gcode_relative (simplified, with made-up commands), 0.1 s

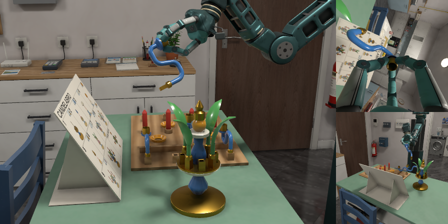R 692 -189 414, 95 -7 -31, 28 -28 92, 19, tips 0 -17 152, 15 9 151, -16 9 152. Base. Camera 1272 676 571, -53 -78 -32, -83 56 -1

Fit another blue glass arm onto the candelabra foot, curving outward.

G91 G1 X1.3 Y10.2 Z5.5 A-2.5 B-0.8 C2.9 S4.0
